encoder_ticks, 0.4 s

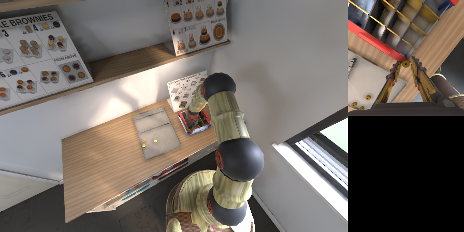R joints 0 26 44 88 1 22 -144, 551 6 906, -1 0 -100, -60 -80 0, 31. Torso joints 386. Base. Camera 51 185 1866, 56 -5 -83, -9 -100 0
2044,2348,2548,3044,2058,2304,411,31,386,0,0,2048

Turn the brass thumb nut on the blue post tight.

2043,2347,2549,3044,2056,2303,202,18,386,0,0,2048
